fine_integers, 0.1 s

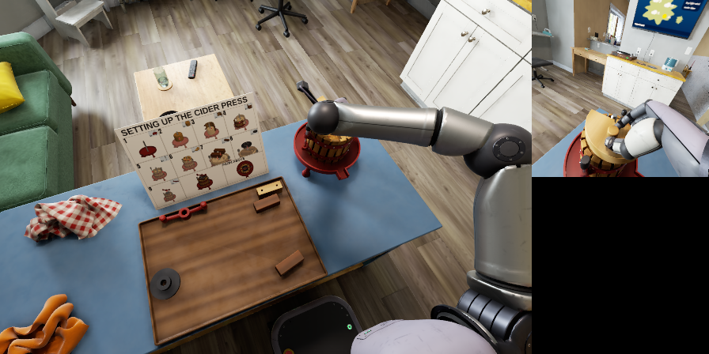R 633 -143 306, 58 0 -82, 7 -100 5, 6, tips 13 26 104, 13 51 106, 6 38 52, -8 36 47. Base. Camera 208 200 850, 46 -18 -87, -36 -93 0
63313,-14278,30601,29680,1326,9412,628,1294,2578,10421,1314,5109,10554,587,3824,5223,-835,3649,4659,0,0,0

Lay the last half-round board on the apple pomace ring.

65544,-16751,32189,29317,-327,9318,0,1359,3700,10111,1425,3975,10216,586,3825,5214,-834,3657,4662,0,-3,0
